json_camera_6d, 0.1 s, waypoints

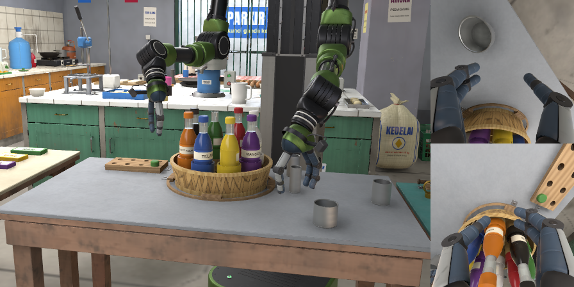R -179 -46 1391, -1 97 22, -30 -21 93, 40, tips 0 -29 145, 12 28 147, -12 27 147. L 202 103 1127, -1 97 23, -84 11 -53, 76, tips 0 47 146, 12 -46 147, -12 -46 147. Base. Camera 1210, 1 -97 -23
{"right": {"position": [-0.179, -0.046, 1.391], "rotation": [-0.955, 0.061, -0.289, -0.296, -0.215, 0.931], "gripper": 0.040, "thumb": [0.000, -0.029, 0.145], "index": [0.012, 0.028, 0.147], "middle": [-0.012, 0.027, 0.147]}, "left": {"position": [0.202, 0.103, 1.127], "rotation": [0.538, 0.199, -0.819, -0.843, 0.111, -0.526], "gripper": 0.076, "thumb": [0.000, 0.047, 0.146], "index": [0.012, -0.046, 0.147], "middle": [-0.012, -0.046, 0.147]}, "base": [0.000, 0.000, 0.000]}

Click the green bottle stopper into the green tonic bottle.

{"right": {"position": [-0.201, -0.024, 1.470], "rotation": [-0.969, 0.044, -0.242, -0.246, -0.223, 0.943], "gripper": 0.040, "thumb": [0.000, -0.029, 0.145], "index": [0.012, 0.028, 0.146], "middle": [-0.012, 0.028, 0.146]}, "left": {"position": [0.202, 0.103, 1.128], "rotation": [0.534, 0.198, -0.822, -0.846, 0.111, -0.522], "gripper": 0.076, "thumb": [0.000, 0.047, 0.146], "index": [0.012, -0.046, 0.146], "middle": [-0.012, -0.047, 0.147]}, "base": [0.000, 0.000, -0.001]}
